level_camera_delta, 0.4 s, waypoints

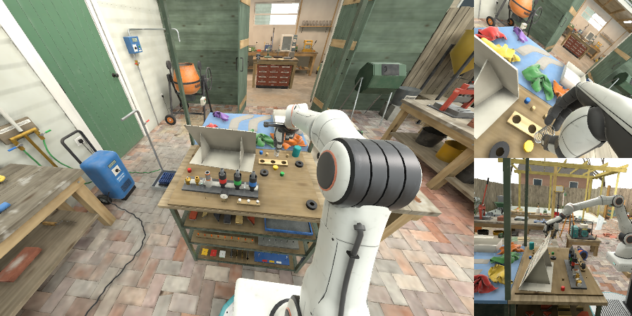R 229 513 716, 1 100 5, 13 -5 99, 18, tips 22 47 177, 34 86 178, 9 86 178, -14 60 80, -31 59 72. Base. Head 6 40. Camera 712, 0 64 77, 100 0 0

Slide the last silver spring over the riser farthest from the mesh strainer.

R436474429498500500486t500510498i499496499m500495498r499502499l501500500 B500500500
